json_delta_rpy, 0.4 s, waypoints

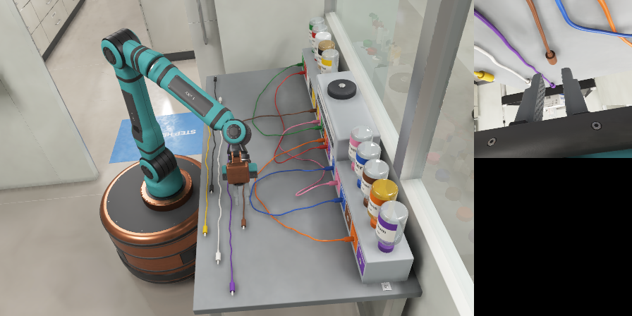R 538 -456 57, 9 -73 -68, 99 11 0, 22. Camera 733 -1285 1031, -16 72 -68, 99 12 -11

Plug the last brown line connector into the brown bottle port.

{"arm": {"position": {"x": 4.9, "y": -41.7, "z": -40.4}, "rotation": {"roll": 0.2, "pitch": 0.1, "yaw": -0.5}}}
